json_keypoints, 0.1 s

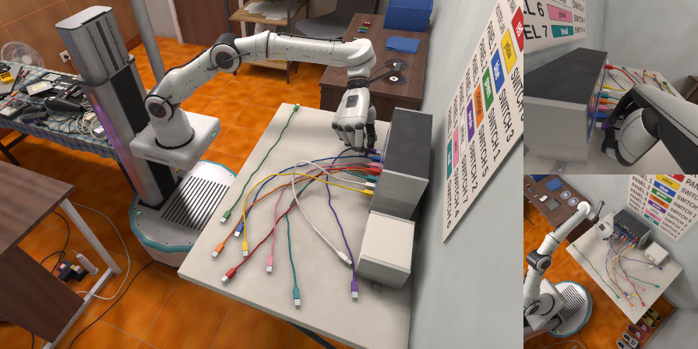R 848 -39 34, 42 -16 -89, -23 -97 7, 0, tips 24 52 154, 26 81 157, 9 64 89, -15 61 79, -31 59 72. Base. Camera 835 -800 698, -29 62 -73, 93 37 -5
{"arm": {"points": [797.5, -20.4, 141.2, 850.3, -29.8, 33.4, 845.7, -49.2, 34.7], "thumb": [24.4, 51.6, 154.3], "index": [26.0, 81.0, 156.8], "middle": [9.1, 64.0, 89.0], "ring": [-14.5, 61.3, 79.2], "little": [-31.3, 59.3, 71.7]}, "base": [0.0, 0.0, 0.000]}

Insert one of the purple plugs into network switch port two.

{"arm": {"points": [798.0, -20.8, 141.0, 850.6, -30.1, 33.1, 846.0, -49.6, 34.4], "thumb": [26.4, 64.6, 147.4], "index": [28.0, 69.2, 151.3], "middle": [9.2, 64.0, 88.9], "ring": [-14.8, 61.7, 78.9], "little": [-30.4, 58.3, 72.3]}, "base": [0.1, 0.0, 0.000]}
